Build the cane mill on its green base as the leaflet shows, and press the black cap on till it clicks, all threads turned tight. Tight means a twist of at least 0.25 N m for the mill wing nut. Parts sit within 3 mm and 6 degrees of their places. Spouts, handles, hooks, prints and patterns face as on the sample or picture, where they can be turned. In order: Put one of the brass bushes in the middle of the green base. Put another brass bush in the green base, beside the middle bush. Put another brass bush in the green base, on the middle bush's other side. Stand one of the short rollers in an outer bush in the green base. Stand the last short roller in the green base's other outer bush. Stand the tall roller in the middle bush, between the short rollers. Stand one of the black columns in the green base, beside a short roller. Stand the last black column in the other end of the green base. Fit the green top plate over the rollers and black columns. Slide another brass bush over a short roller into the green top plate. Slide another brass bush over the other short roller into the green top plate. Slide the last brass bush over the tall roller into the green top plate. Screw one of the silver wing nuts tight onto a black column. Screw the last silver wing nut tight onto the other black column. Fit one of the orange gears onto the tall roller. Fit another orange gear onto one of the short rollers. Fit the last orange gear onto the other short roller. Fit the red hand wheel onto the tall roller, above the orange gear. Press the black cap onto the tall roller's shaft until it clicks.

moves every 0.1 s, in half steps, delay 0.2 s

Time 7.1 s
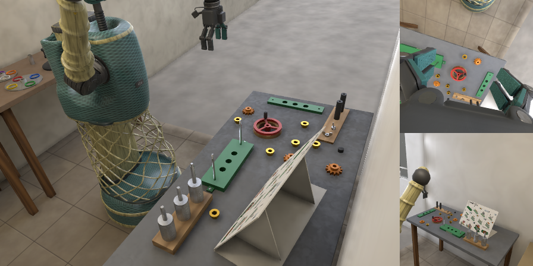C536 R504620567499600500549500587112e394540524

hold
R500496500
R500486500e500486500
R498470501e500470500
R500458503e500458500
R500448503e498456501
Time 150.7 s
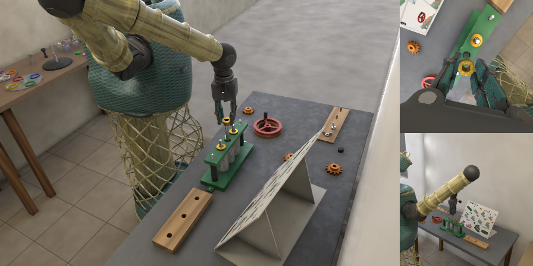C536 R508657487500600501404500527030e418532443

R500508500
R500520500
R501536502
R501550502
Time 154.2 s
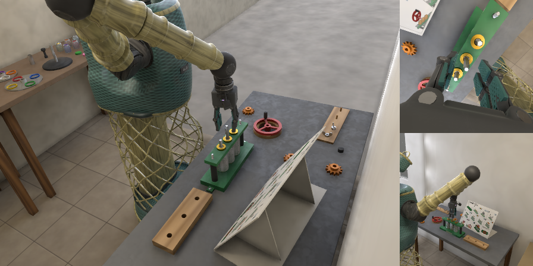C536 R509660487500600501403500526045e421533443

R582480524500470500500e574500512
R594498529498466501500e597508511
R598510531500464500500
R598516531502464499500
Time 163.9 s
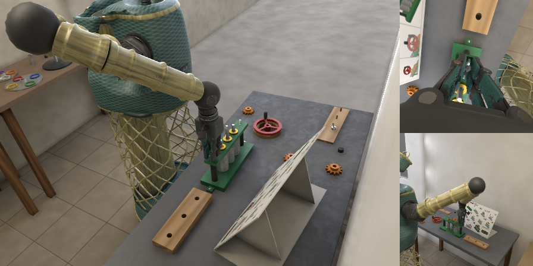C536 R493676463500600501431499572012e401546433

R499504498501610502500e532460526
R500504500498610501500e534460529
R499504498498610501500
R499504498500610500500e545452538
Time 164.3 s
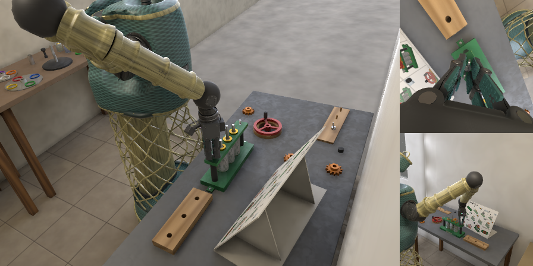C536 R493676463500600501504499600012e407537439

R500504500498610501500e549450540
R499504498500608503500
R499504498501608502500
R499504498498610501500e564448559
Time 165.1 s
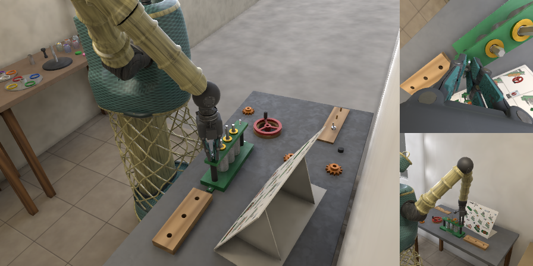C536 R493677463500600501600500492012e429517460

R502502499498610501500e572470568
R502502499498610501500
R499502498500610500500
R499502498500608500500e560484557
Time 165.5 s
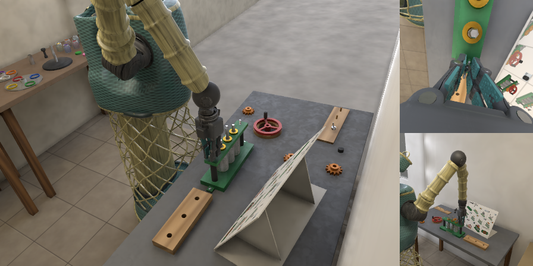C536 R493677463500600501563501423012e442510474

R502502499498602501500
R502502499498566501500
hold
hold
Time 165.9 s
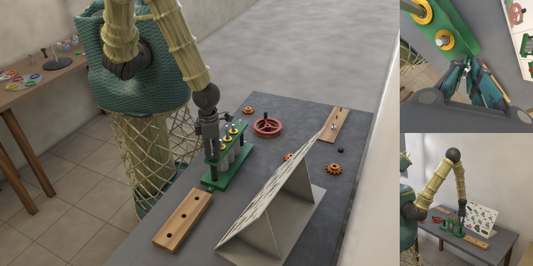C536 R493677463500600501494501400012e453507484

R499502498500500500535
hold
hold
hold
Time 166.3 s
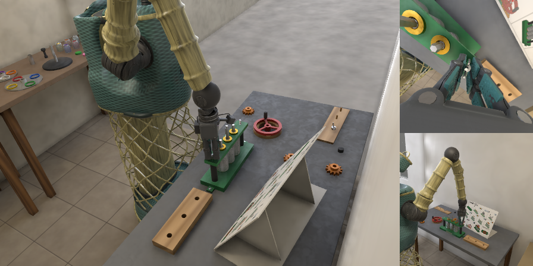C536 R493677463500600501490501401016e453507484

R501498502
hold
R501500502500494500500e495500494
R500500500500456500500e478504477
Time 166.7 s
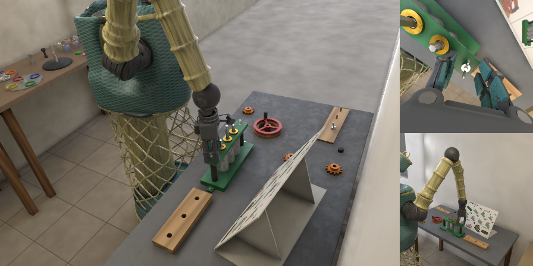C536 R493677463500600501490501401048e453507484

R500500500500416500500e461508459
R500500500500398500500e450514448
R500500500500394500500
R500500500500394500500e442522442
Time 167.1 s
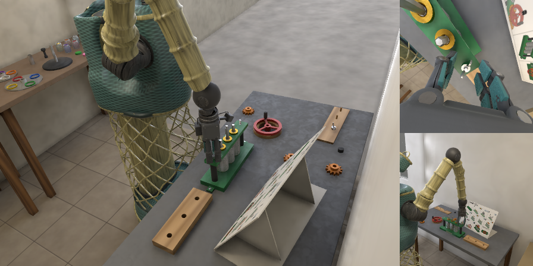C536 R493677463500600501540501408048e446509477

R500500500500394500500e435528437
R500500500500394500500e433534434
R498500501500396500500e434540432
R500500503500396500500e437544436
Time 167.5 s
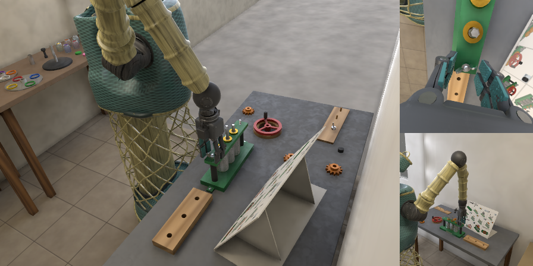C536 R493677462500600501590501456048e432515463

R501500502500394500500e439548439
R500500500500394500500e442550442
R500500500500394500500e447550445
R500500503500394500500e452552451
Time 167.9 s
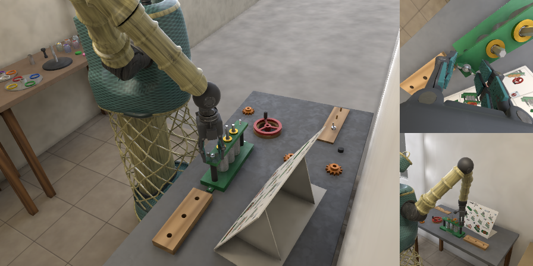C536 R493677462500600501591500542048e419525450

R501500502500394500500e457550457
R500500500500394500500e461548462
R498500501500394500500e466546465
R500500503500394500500e469544469
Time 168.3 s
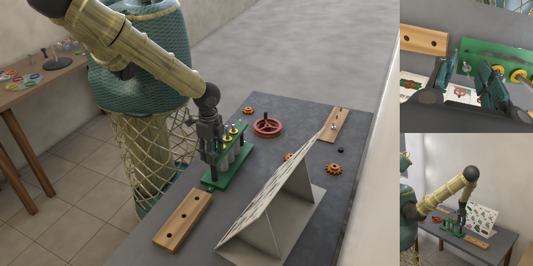C536 R493677462500600501542499591048e409536440

R501500502500394500500e474542472
R501500502500394500500e477540475
R500500500500394500500e477538478
R498502501500394500500
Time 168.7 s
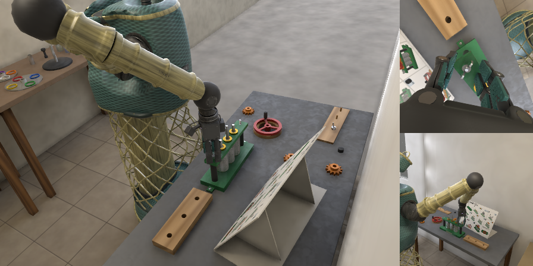C536 R493677462500600501465499594048e403545434

R501500502500394500500e482534481
R501500502500394500500
R501500502500394500500e483530483
R498500501500394500500
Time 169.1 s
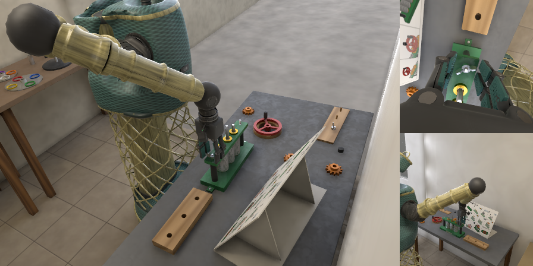C536 R493677463499600501409499541048e399552430

R498500501500394500500e484528487
R501500502500394500500
R501500502500400500500e488524489
R501498502500438500500
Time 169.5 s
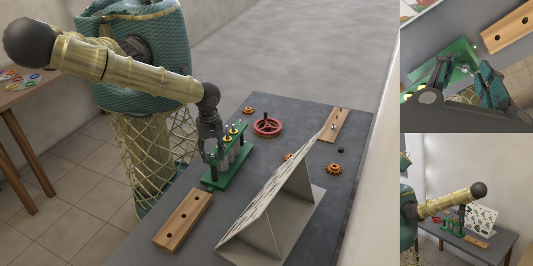C536 R493677463499600501407500464048e396557427

R498500501500478500500
hold
R501500502500500500460
R501498502500500500460
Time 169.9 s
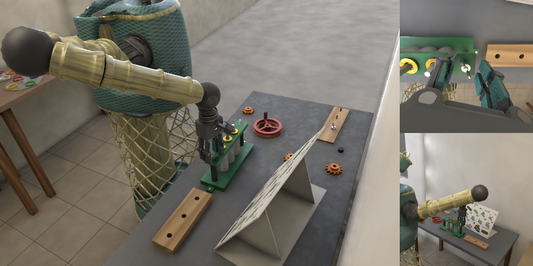C536 R493677462499600501427500431048e395560426

R501498502500500500460
R500500500500502500466
hold
hold
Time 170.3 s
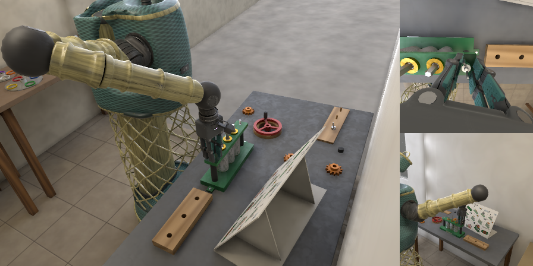C536 R493677463500600501427500431013e395559427

R500500500500506500500
R500500500500542500500
R500500500500582500500e508484506
R500500500500600500500
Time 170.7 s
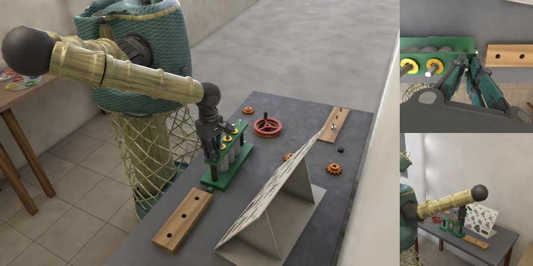C536 R493677463500600501423500436012e396558427

R499500498500602500500e510478512
R499500498498604501500e513476513
R499500498498604501500
R500500500500604500500e517468514
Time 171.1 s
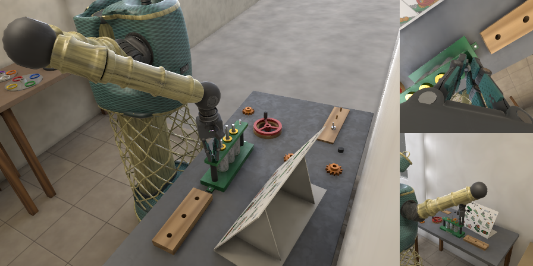C536 R493677463500600501401500513012e398554429

R500500500498606501500e518468516
R499500498498608501500
R499500498500610500500e521462522
R499498498498610501500e526460522
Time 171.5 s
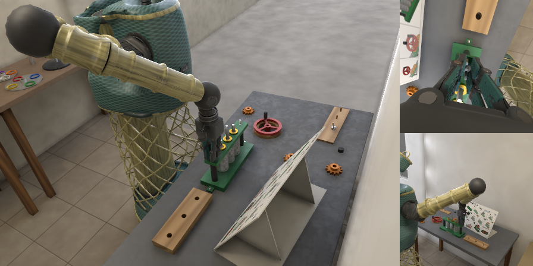C536 R493677463500600501431499573012e401547433

R499498498498608501500
R499498498500608500500e528458531
R500498500498608501500e532456533
R499498498498608501500
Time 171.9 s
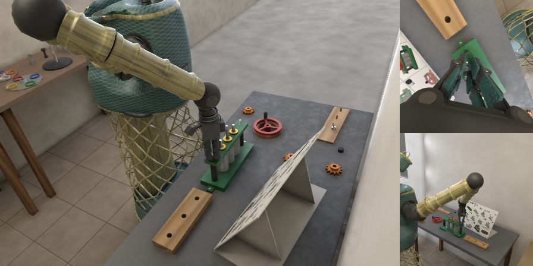C536 R493677463500600501505499600012e407538438

R499498498500608500500e540450539
R499498498498608501500e546450543
R499498498498608501500
R499498498500608500500e554448556
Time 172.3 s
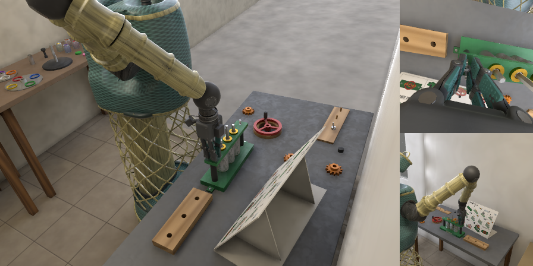C536 R493677463500600501576499565012e416529446

R500498500498608501500e560450560
R499498498498608501500
R499496498500608500500
R500496500498608501500e567458569
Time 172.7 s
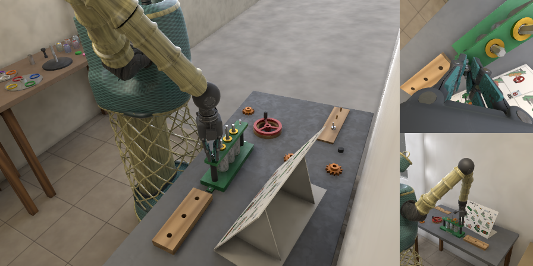C536 R493677463500600501600500491012e428518458

R500496500500608503500
R500496500500608500500
R500496500498608501500e563474564
R502496499500608503500
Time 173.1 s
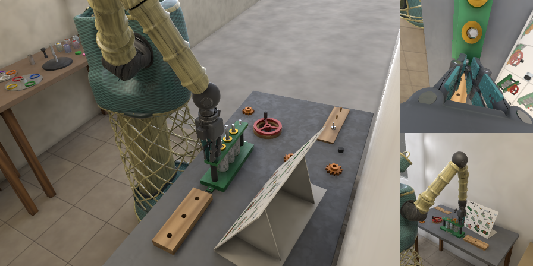C536 R493677463500600501562501422012e442511472

R502496499500606500500
R502496499498576501500
R502496499498532501500
hold
